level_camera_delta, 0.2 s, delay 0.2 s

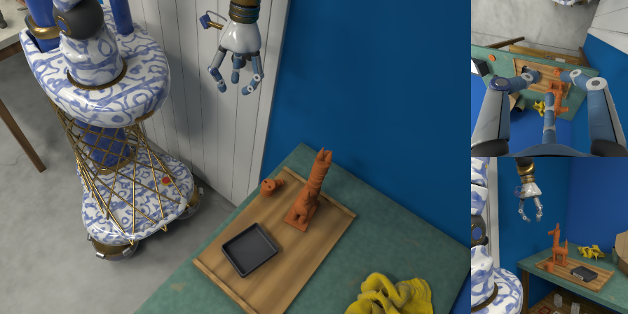R 20 566 619, -8 97 -21, 89 17 43, 40, tips 0 -28 146, 24 14 146, -24 14 146. Camera 883, 3 80 59, 100 -4 0

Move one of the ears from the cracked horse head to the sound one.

R529501482504532483501t500500500i500500500m500500500
